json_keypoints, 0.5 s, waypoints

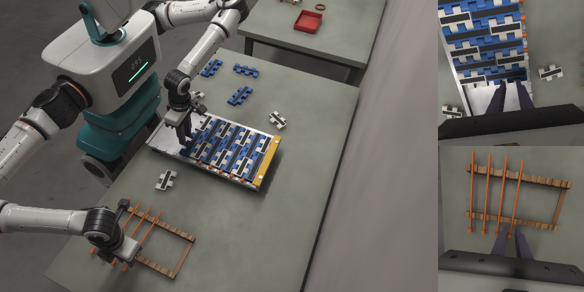R 351 -445 894, 0 0 -100, 100 3 0, 21. L 298 -12 938, 0 0 -100, 1 -100 0, 29. Base. Camera 716 -577 1827, -27 53 -80, 90 45 0
{"right": {"points": [351.4, -444.7, 1014.1, 330.7, -445.2, 894.1, 371.6, -444.0, 894.0]}, "left": {"points": [298.0, -11.1, 1058.0, 298.7, -35.9, 938.1, 298.2, 12.7, 937.9]}, "base": [0.0, 0.0, 0.000]}

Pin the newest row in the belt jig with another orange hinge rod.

{"right": {"points": [350.9, -444.0, 998.1, 341.1, -444.9, 878.1, 361.1, -444.3, 878.1]}, "left": {"points": [298.1, -11.3, 1076.0, 298.9, -35.9, 956.0, 298.0, 12.7, 955.9]}}
